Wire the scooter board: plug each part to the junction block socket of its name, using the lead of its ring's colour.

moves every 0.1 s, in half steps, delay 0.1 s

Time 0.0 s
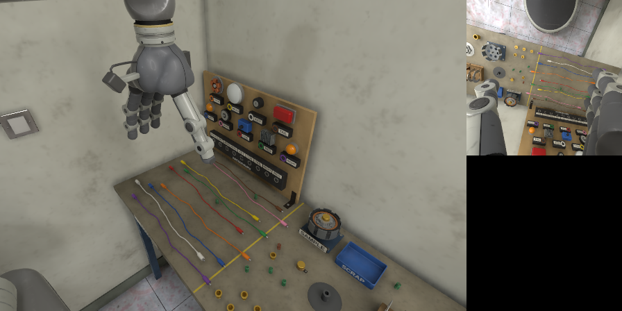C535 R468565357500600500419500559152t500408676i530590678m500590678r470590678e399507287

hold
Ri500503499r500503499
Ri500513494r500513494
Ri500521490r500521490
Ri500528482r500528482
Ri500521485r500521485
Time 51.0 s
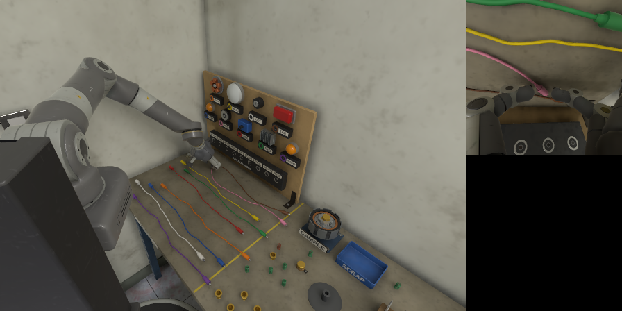C535 R468692505519590539422490562027t500472660i530625657m500521660r470625657e390564445

R500500500
Rt500502499
Rt500502499m500498500
Rt500505499m500495500
hold
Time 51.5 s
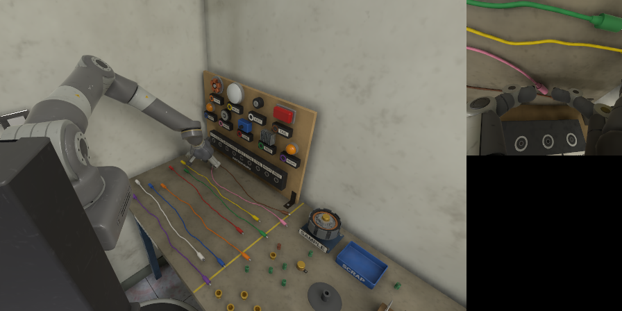C535 R468692505519590539422490562022t500476658i530625657m500521660r470625657e390563445

Rt500504500m500495500
Rt500503500m500496500
Rt500503500
Rt500504500m500498500
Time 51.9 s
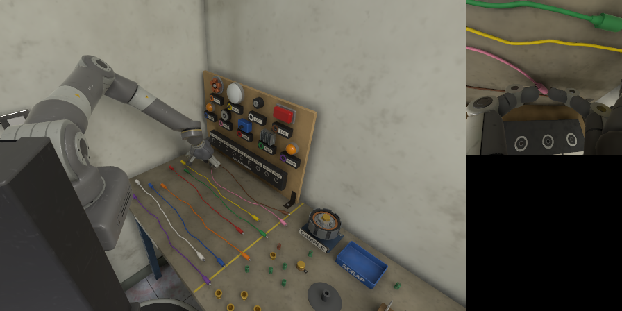C535 R468692505519590539422490562012t500480658i530625657m500516660r470625657e390563445

Rt500500499
Rt500502499i500497503m500495498r500498502
Rt500500499i500500501m500499500r500499500
Rt500503499i500497502m500496498r500498501
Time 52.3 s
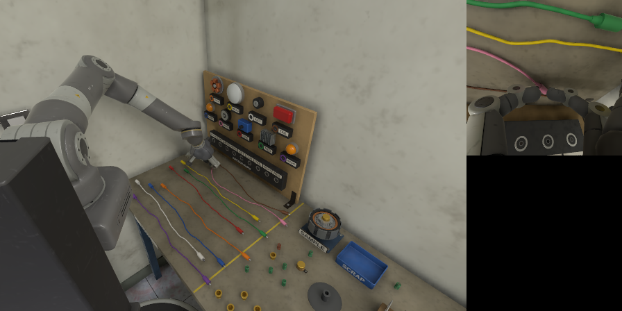C535 R468692505519590539422490562007t500482657i530624658m500512659r470624657e390563445

R503500497497492503500t500502500i500501499m500502501r500501499
R506502498493480504500r500505496
R509504498490472504500r500505496e525508504
R509504498490472504500t500500501i500505496r500503497
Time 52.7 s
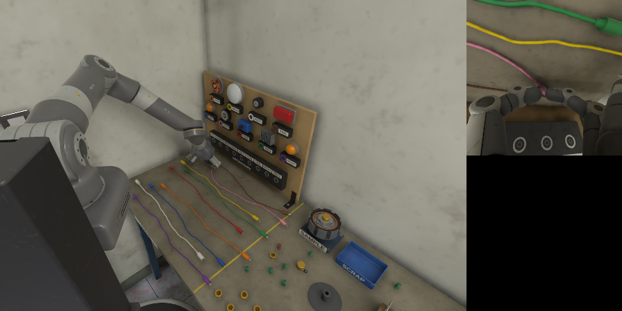C535 R469692504515591538418490556005t500484657i530621660m500512659r470621660e393563445

R509502498491474505500
R507502496490474506500i500502498r500501499
R509504498490472506500r500504497
R507504499491472505500
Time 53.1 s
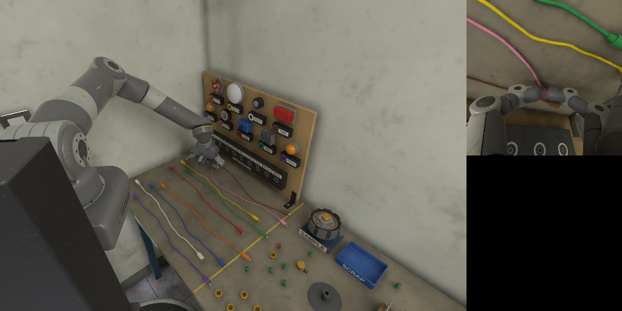C535 R470693504505595532408491539006t500484658i530625657m500513660r470622660e399564446

R506504498491472505500r500502498
R507504496490474504500
R507510499493484504500
R503518503497494503500
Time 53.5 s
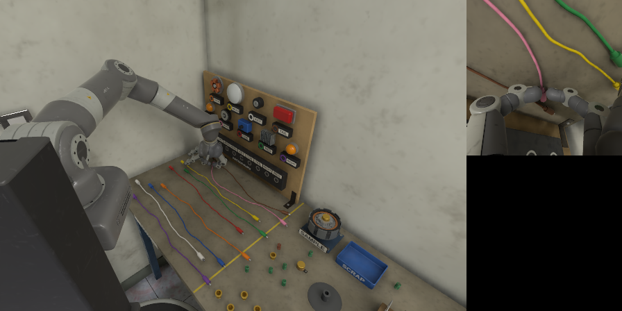C535 R472694503495597525402490519006t500484658i530624657m500513660r470625657e407567447

R500520506
R499516508
R502510511
R502504514
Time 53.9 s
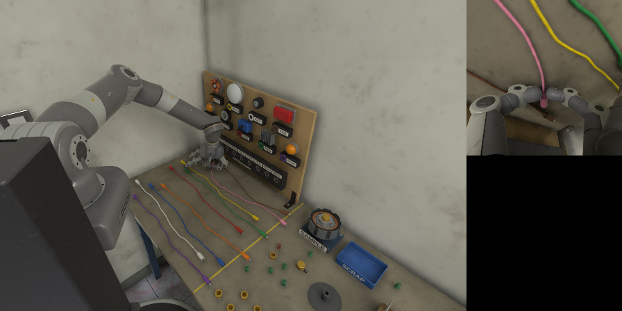C535 R472698504494597524402490516006t500484658i530624657m500513660r470625657e410571447

hold
R498502504
Rt500502500m500498500
Rt500505500m500495500
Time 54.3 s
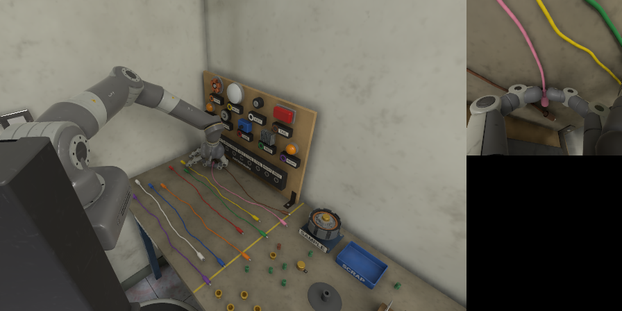C535 R472698506494597524402490516006t500485658i530624657m500513660r470625657e410572447

R500502500
Rt500499500m500499500
Rt500501499i500497502m500495497r500497503
Rt500501498i500494505r500494505
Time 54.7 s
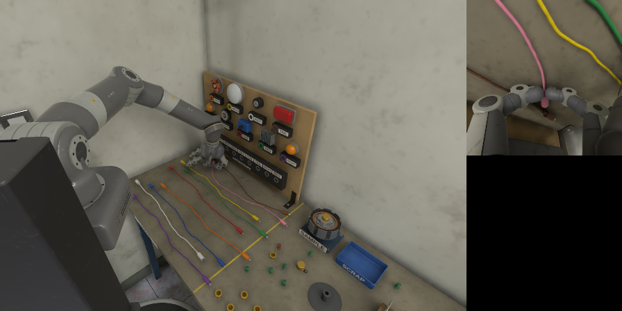C535 R472698506494597524402490516002t500487658i530624657m500512661r470625657e410572447

Rt500503499i500493506m500494497r500493506
Rt500503499i500494505m500496498r500496504
Ri500492506m500495498r500494504
Rt500504498m500494497
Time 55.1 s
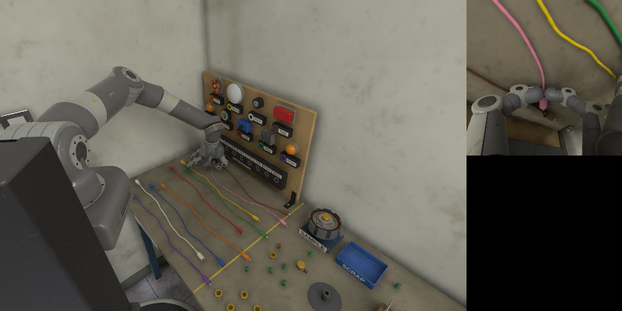C535 R472698506494597524402490516000t500487657i530618663m500510660r470619662e410572447

Ri500493505m500493497r500497503
Rt500505498i500492505m500492496r500501499
hold
Rt500506497i500492505m500491495r500498501
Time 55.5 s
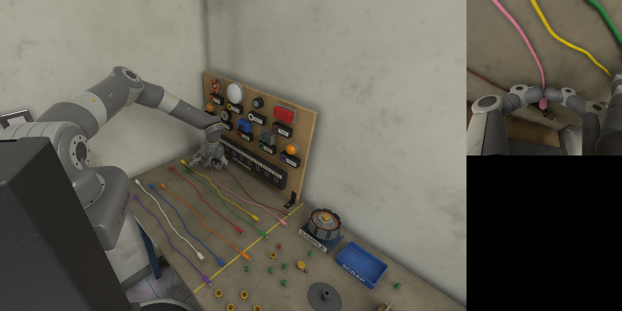C535 R472698506493597524402489516000t500487658i530613666m500510660r470613667e410572447

Ri500492505m500490494r500494504
Rt500507496i500492505m500489494r500492505
Ri500492505r500492505
Ri500492505r500493504
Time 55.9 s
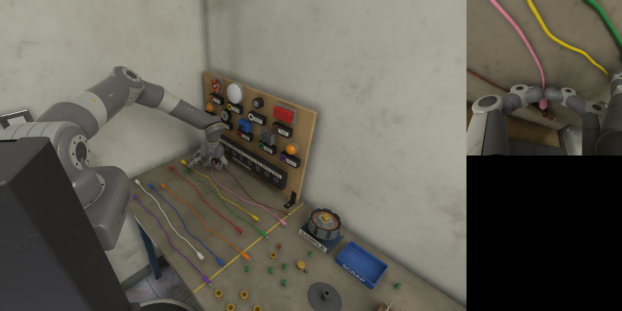C535 R472698506493597524402489516000t500487658i530610668m500510660r470609669e411572447

Ri500492505r500494503
hold
R496492493i500492505r500495502
R485478484500502497500r500495502
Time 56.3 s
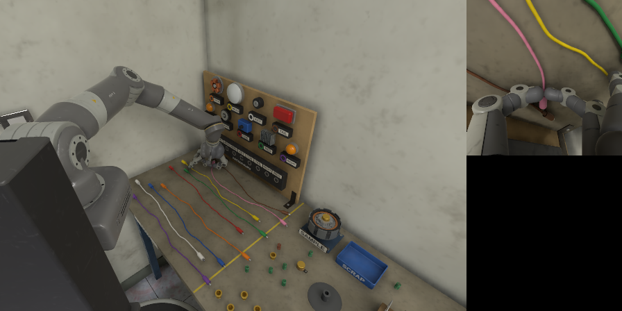C535 R472698506493597524402488516000t500487658i530610668m500510660r470601674e411572447

R473458473500508497500i500492505m500488493r500495502e448456498
R467440465499518496500i500493503m500490494e431442494
R470434457499528496500t500506497m500491495e428432489
R479436449499536496500t500507496m500490494e436434485
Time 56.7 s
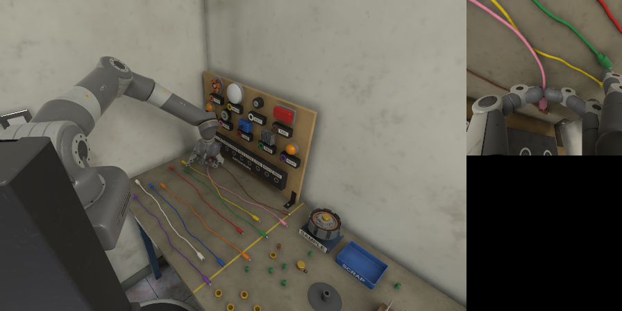C535 R467689500496597524403490523000t500487658i530600674m500510660r470596676e401562446

R506448444499538496500i500497501m500488493e456450486
R536462444498536494500
R563480463496538496500
R577492491497538497500
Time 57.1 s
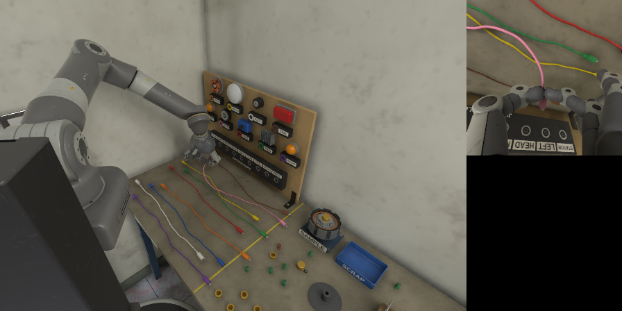C535 R470677487508597523415494552000t500487658i530596676m500510660r470595676e392551444

R580500518497530497500
R573504537497522497500
R556504539500512497500
R538502531501504499500
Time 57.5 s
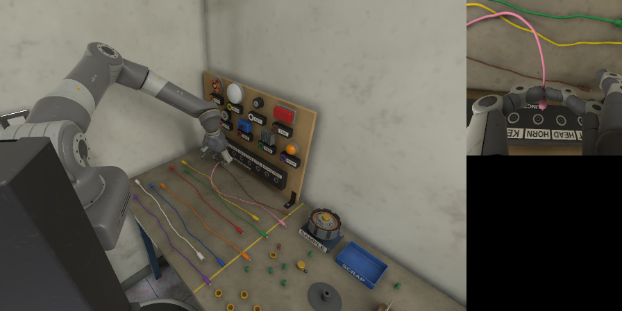C535 R485677491513597520427496568000t500487658i530595676m500510660r470595676e400555445

R519502515
R507500505t500505497i500499501m500491495r500499501
Rt500503498m500495497
Ri500501500r500501500
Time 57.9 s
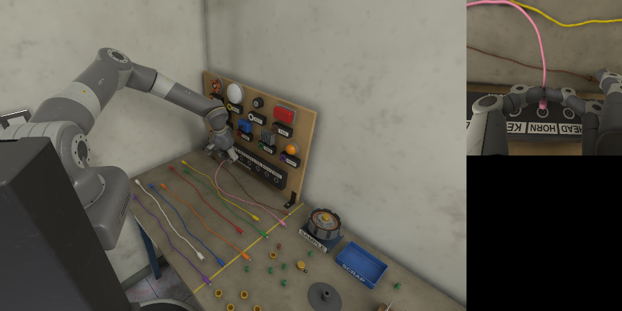C535 R490678495514597520428496569000t500487658i530595676m500510660r470595676e405558446

Rr500502499
R503500503i500502499
R504502507
R507504507
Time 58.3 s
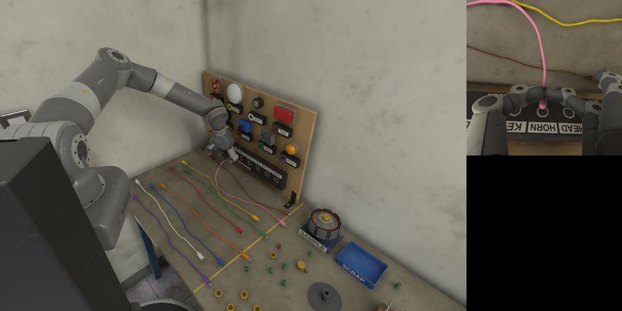C535 R491678495514597520428496569000t500487658i530596676m500510660r470596676e405558446

R507504507
R508502506
R507502505
R504502504
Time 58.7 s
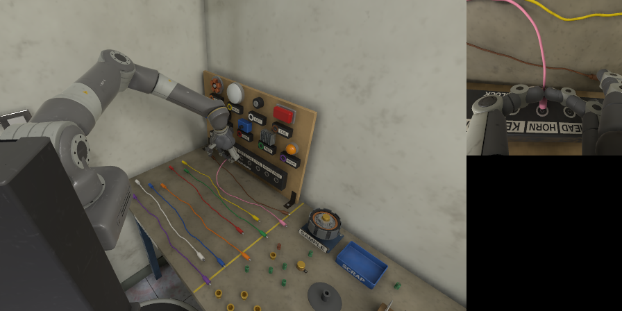C535 R492679497514597520428496569000t500487658i530597675m500510660r470597676e407559446

R501500504
R501494504503500497500t500504498i500501499m500494497r500501499
R501490504507500493500i500499500m500493496r500499500
R501488504510500491500t500505497m500492495e472496498
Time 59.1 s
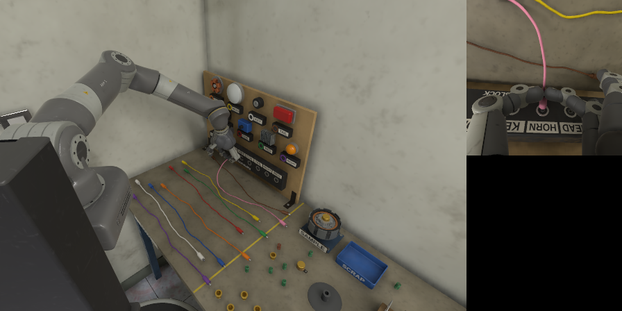C535 R492679498515597521428496569000t500487658i530597675m500510660r470597675e407559446

R501486504511500488500t500506496m500491495e473498500
R504488507t500507496i500499501m500490495r500499501
R509492510503500497500t500508495m500489493
R513496512i500499501m500489494
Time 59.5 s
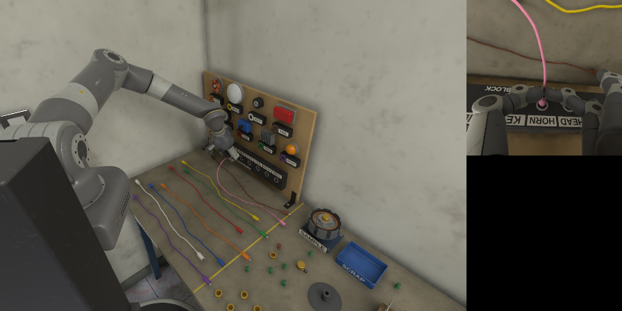C535 R492677498521594526428497569000t500487658i530596675m500510660r470596676e402558446

R515496514
R517494517r500499500
R522494518
hold
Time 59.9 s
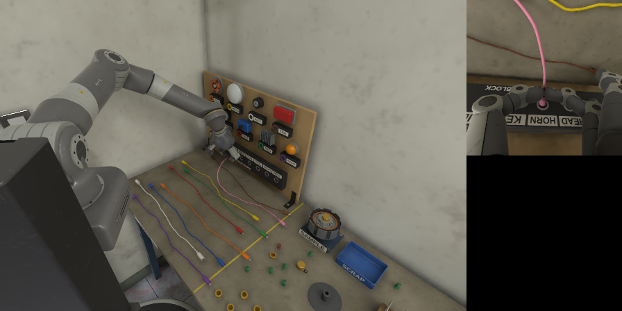C535 R493677498520594526428497569000t500487658i530595676m500510660r470595676e403559446

hold
hold
R520488525
R524486530
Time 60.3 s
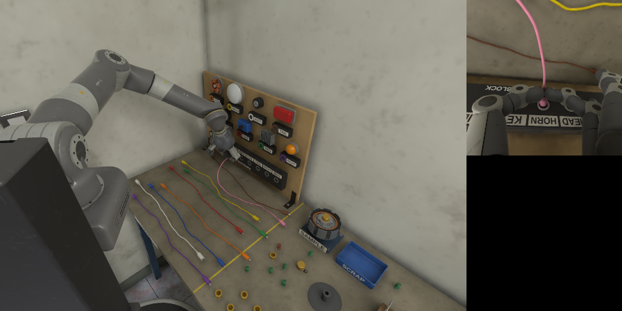C535 R493677498520594526428497569000t500487658i530595676m500510660r470594676e404559446

R522488528
hold
hold
R521490524503500497500
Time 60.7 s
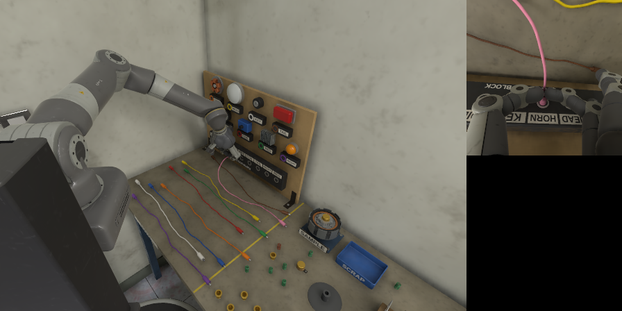C535 R494676499520595526428497569000t500487658i530595676m500511660r470594676e404559446

R519490521t500506497i500502499m500489494r500503499
R510492515t500502498i500514492m500496496r500510495
R498488504t500497500i500524486m500503499r500519490
R479480489t500495500i500519488m500505500r500522487
R458476470501492499500i500516489m500506501r500519487
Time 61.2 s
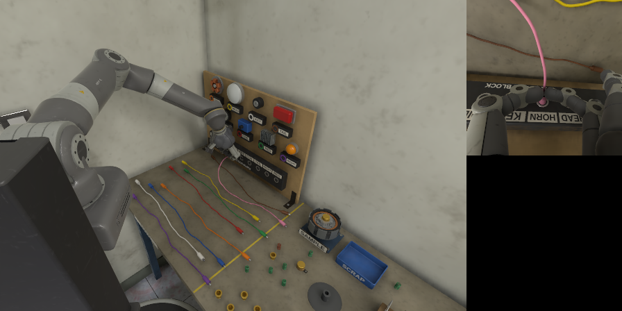C535 R493675499522594527428497570002t500486657i530612667m500511659r470607670e401556446

R436474458501482499500m500504501r500512490e448458487
R433476460500472500500i500511491e453460486
R441482469501466501500i500507493r500505496e467464487
R450486480501464501500t500502500i500504496m500498499r500506495e478474490
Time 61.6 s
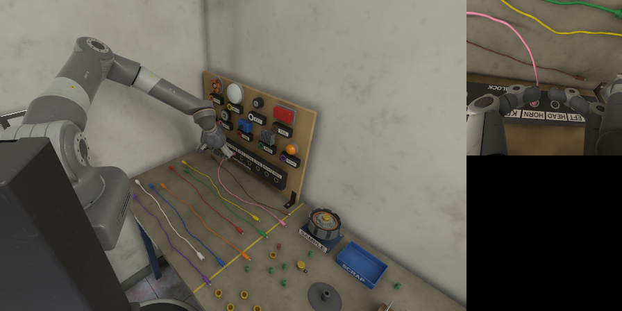C535 R482670491519593530420496560010t500482658i530621661m500516660r470619662e393549443

R454488487503462500500t500504499i500498502m500494498r500504497
R451492496503462500500t500501500i500501500m500498499r500504496
R449496505501464501500t500503498i500496504m500495497r500499500
R452498515501464501500t500500501i500501499m500501501r500502498
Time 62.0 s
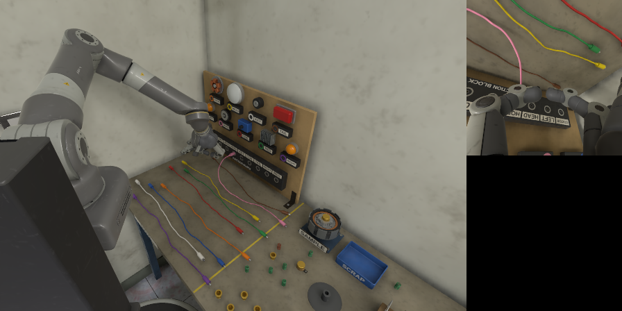C535 R469667489508593537405495531005t500484657i530624658m500512659r470623659e388543441

R456502523501462501500
R460504530503462503500e500510503
R464506535503462503500
R464508537501462501500
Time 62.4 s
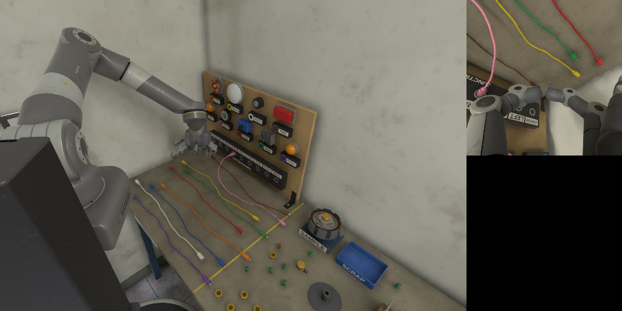C535 R460667493497592539400494506005t500484658i530623659m500513660r470624657e387544441

R464506537503464503500
R465508536503464503500
R468510536503462503500
R468514536503462503500
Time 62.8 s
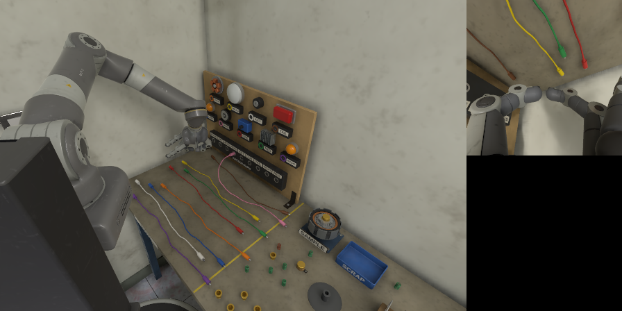C535 R451669501485592537403493478006t500484658i530623659m500513660r470625657e390547442

R468518536503464503500
R468526533501464501500
R470534532501464501500e521546511
R476548530503468503500e526556512
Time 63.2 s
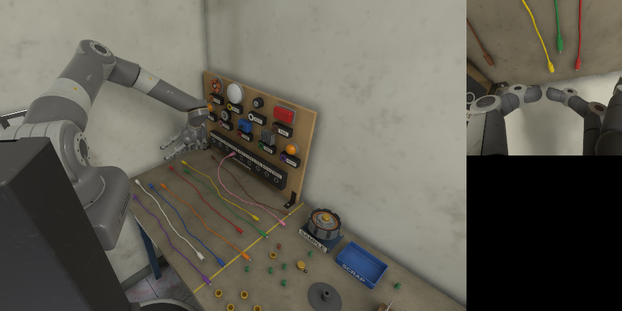C535 R443674510472591531415492447006t500484658i530623659m500513660r470625657e395556445

R480566523503474503500e528566510
R488566513501484501500
R494552508
R500530503
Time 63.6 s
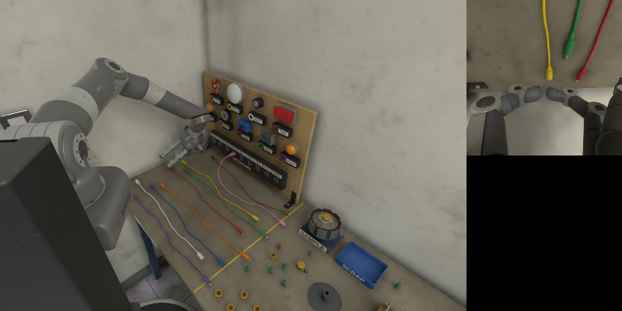C535 R439686514466590526425491434006t500484658i530623659m500513660r470625657e400566446

R500512500
hold
hold
hold
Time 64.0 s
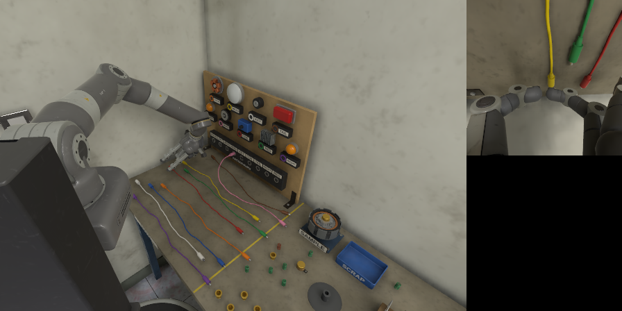C535 R439691515466590527425491434006t500484658i530623659m500513660r470625657e401569446

R503494497499488499500t500492500m500509501
R504490496496474496500t500483500m500517501
R504492496493468493500t500483500m500517500
R504496496492466491500
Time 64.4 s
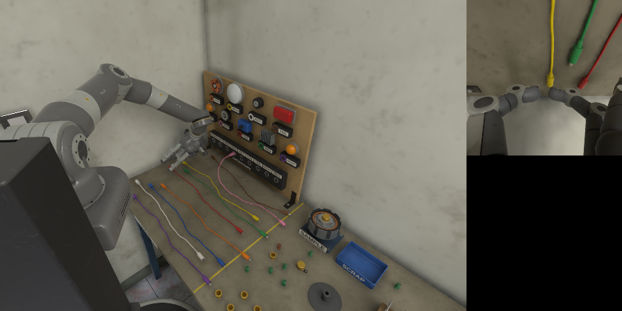C535 R439689514465591522432492427018t500479658i530623659m500520661r470625657e402570447

R502498496494466490500
R503498497495466488500
R501498499495464488500
R501496499497464487500
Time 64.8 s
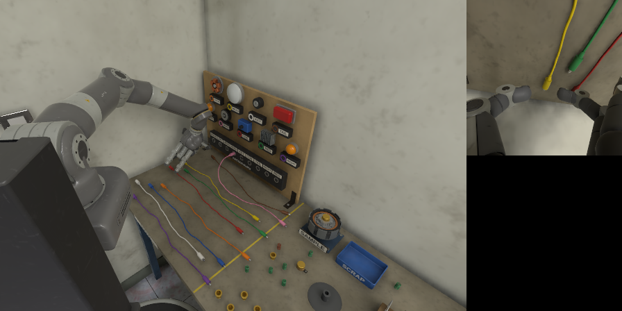C535 R440689513468594509453492412041t500467658i530623659m500531660r470625657e402573447

R499498499498466486500
R499500499498466486500
R499500499499466487500
R500498500501466486500
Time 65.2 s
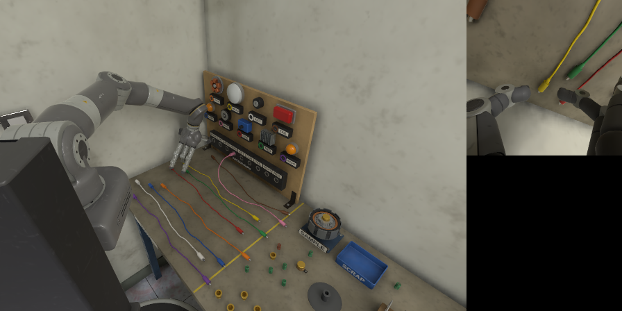C535 R440689512478598499481494402042t500466658i530623659m500531660r470625657e398576446

R499498499500466484500
R499500499501468483500
R497500500504468483500e452516491
R499498501504468483500
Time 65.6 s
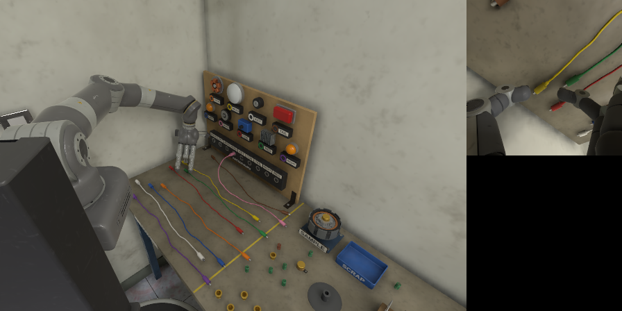C535 R441689512491599495506496400042t500466658i530623659m500531660r470625657e390579445

R497500503504466483500
R499500501504468483500
R496500501504468483500
R496500501505468482500
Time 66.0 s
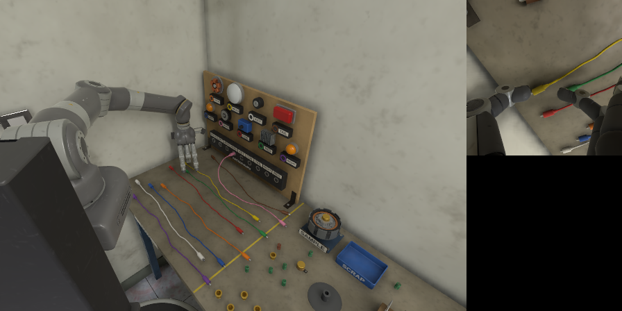C535 R440688513502600497528497404042t500466658i530623659m500531660r470625657e383581443

R494500502507468483500
R496500504507468483500
R496500504507468483500
R496500504510468484500
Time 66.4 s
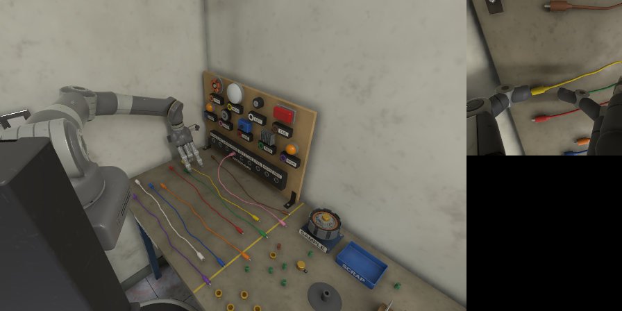C535 R440688513515599504551496414042t500466658i530623659m500531660r470625657e372584439

R494500502510466484500
R494502502508466485500e456526472
R496502504509468486500
R496502504511468488500
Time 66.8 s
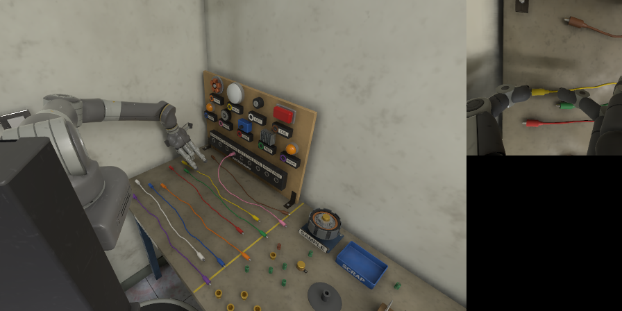C535 R438689514524595517573494432042t500466658i530623659m500531660r470625657e360589431

R496502504511466488500
R496504504511466488500
R494506505509470489500
R493508504508476491500
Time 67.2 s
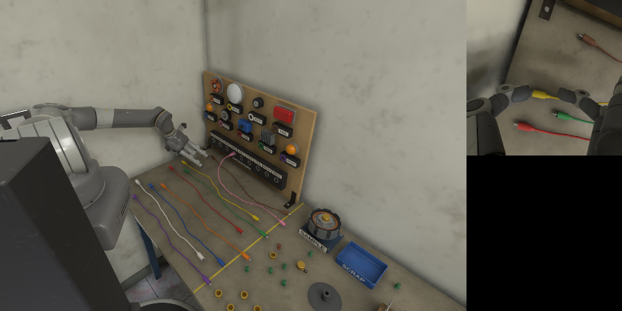C535 R437689516527591531587491452042t500466658i530623659m500531660r470625657e354594426

R497504503505486493500
hold
hold
R503496497498510504500t500506500m500496500e505494506
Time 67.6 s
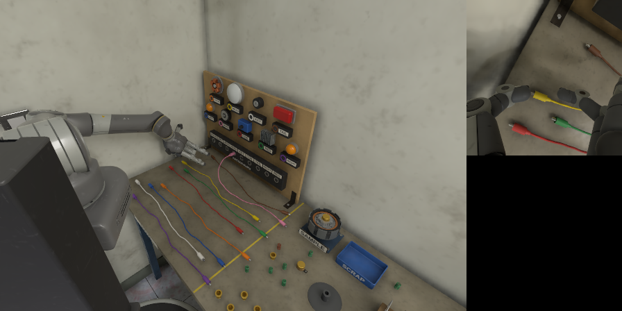C535 R437690517527589536591489460042t500466658i530623659m500531660r470625657e353596425

R506490495494522508500t500514500m500488500
R506490495492528509500m500488500
R506494495491532511500t500511500m500488500
R506496495489534512500t500507500m500495500
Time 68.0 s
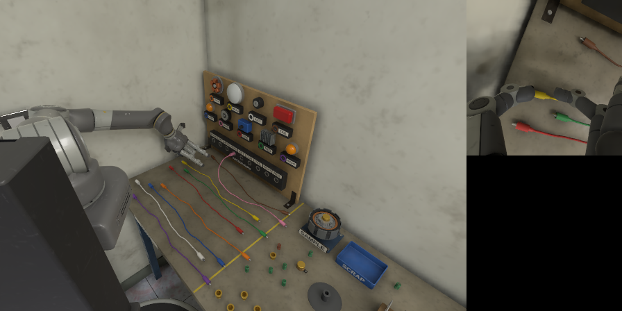C535 R438688516527592529585491448024t500476658i530623659m500523660r470625657e355593427

R506498495489532512500t500506500m500495500
R506498495491532514500t500495499m500498499
R506500495491532514500t500498498i500500499m500493498r500497503
R506498498491532514500t500499499i500502498m500499500r500501500
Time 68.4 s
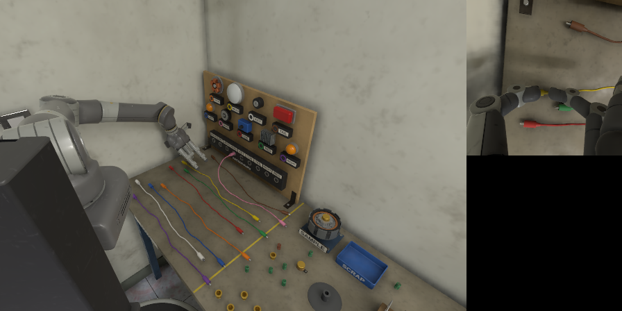C535 R439688514524596516570494429011t500482659i530623659m500516660r470625657e362587433

R507500496492532515500t500504498i500501499m500496498r500498502
R506500495493532517500t500503500i500504496m500500501r500501499e543488521
R504500496493532517500m500498500
R504498499493530517500t500503499i500501499m500494498r500498502
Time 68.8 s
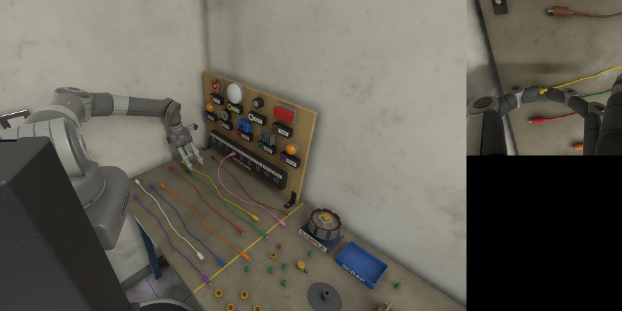C535 R440688513516599505550496414008t500482657i530621661m500513659r470623658e371583438

R506498498493530517500t500501500i500504496m500499500r500501499
R504500496493532517500t500503499i500503498m500496498r500499500
R504500499496532517500t500501501i500505496m500504502r500503497
R503500500496532517500r500504496
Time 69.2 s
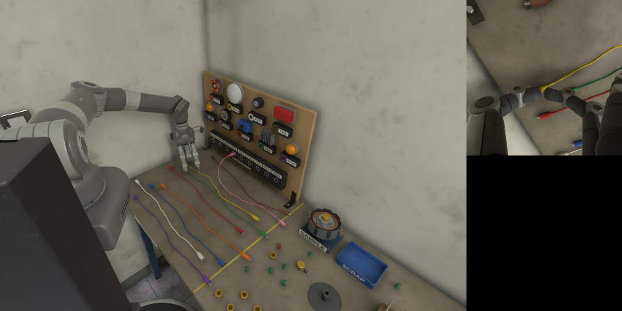C535 R441688512504600497528496404003t500483657i530620662m500510658r470622660e382580442

R504500499496532517500i500503497r500505496
R504500499499532517500i500502498r500505496
R501500499499532517500r500504496
R501500499499532517500i500504496r500501498
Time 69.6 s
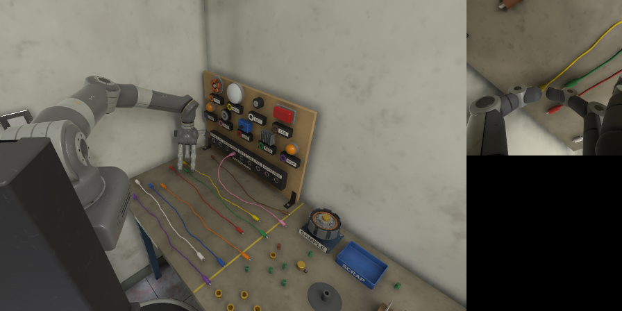C535 R441688512489599496501496400006t500484658i530622660m500513660r470624658e394577445

R503502500499532517500r500502498
R503502500500532516500r500502498
R501500501502532514500
R500500500502532514500r500504496
